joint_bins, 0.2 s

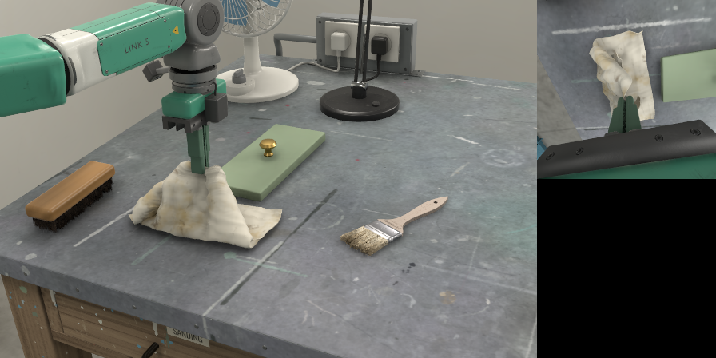R joints 26 77 -92 105 76 -94 77, 430 200 99, 0 -6 -100, -3 100 -6, 2. Torso joints 232. Base. Camera 959 -566 563, -42 78 -47, 89 45 -5

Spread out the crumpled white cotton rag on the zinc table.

128 129 128 128 129 129 128 1 127 128 128 128
